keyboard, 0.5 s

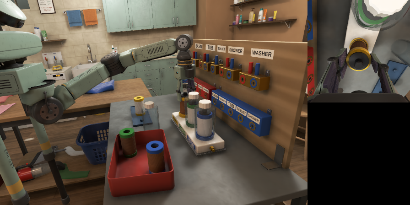R 127 294 830, -1 100 0, -90 0 -43, 54. Base. Camera 435, -3 35 94, 100 9 0

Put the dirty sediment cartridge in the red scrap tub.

> a3 r72 s1 e2 x5
